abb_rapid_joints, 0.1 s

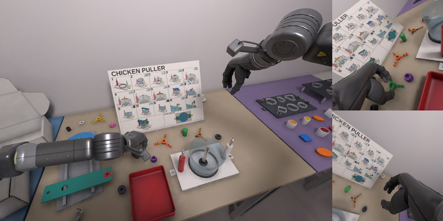R joints 126 46 -109 104 -95 63 -130, 521 -180 286, 5 1 -100, 98 18 5, 24, tips 15 27 125, 24 67 125, 6 66 126, -10 40 66, -21 39 59. L joints 62 53 -81 130 31 -72 68, 405 143 31, 5 -1 -100, -97 24 -5, 29, tips 15 -25 124, 24 -69 125, 6 -69 125, -10 -40 66, -21 -40 60. Torso joints 329. Base. Camera 85 7 549, 75 6 -66, 8 -100 0
T_ROB_R: MoveAbsJ [125.8,46.5,-109.2,103.7,-95.3,63.3,-130.0], vmax, fine, tool0;
T_ROB_R: g_MoveTo 24.0;
T_ROB_R: Set_thumb [14.7,27.4,124.6];
T_ROB_R: Set_index [23.8,66.6,125.1];
T_ROB_R: Set_middle [6.2,66.0,125.6];
T_ROB_R: Set_ring [-9.6,40.1,65.8];
T_ROB_R: Set_little [-21.0,39.4,59.4];
T_ROB_L: MoveAbsJ [62.3,53.1,-81.4,129.8,30.9,-72.0,67.5], vmax, fine, tool0;
T_ROB_L: g_MoveTo 29.2;
T_ROB_L: Set_thumb [15.0,-24.8,124.4];
T_ROB_L: Set_index [23.6,-69.3,125.5];
T_ROB_L: Set_middle [5.8,-68.7,125.4];
T_ROB_L: Set_ring [-9.7,-40.3,65.6];
T_ROB_L: Set_little [-21.3,-39.5,59.8];
Set_torso [329.0];
Set_base [0.0,0.0,0.0];

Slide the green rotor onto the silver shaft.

T_ROB_R: g_MoveTo 23.8;
T_ROB_R: Set_thumb [14.9,27.4,124.6];
T_ROB_R: Set_index [23.9,66.6,125.1];
T_ROB_R: Set_middle [6.3,66.0,125.7];
T_ROB_R: Set_little [-20.8,39.4,59.6];
T_ROB_L: MoveAbsJ [61.0,53.1,-81.8,129.2,29.4,-70.6,67.9], vmax, fine, tool0;
T_ROB_L: g_MoveTo 29.3;
T_ROB_L: Set_thumb [15.1,-24.6,124.4];
T_ROB_L: Set_index [23.7,-69.3,124.7];
T_ROB_L: Set_middle [5.8,-68.9,125.4];
T_ROB_L: Set_ring [-9.7,-40.4,66.2];
T_ROB_L: Set_little [-21.1,-39.5,60.0];
Set_base [-0.1,0.0,0.0];
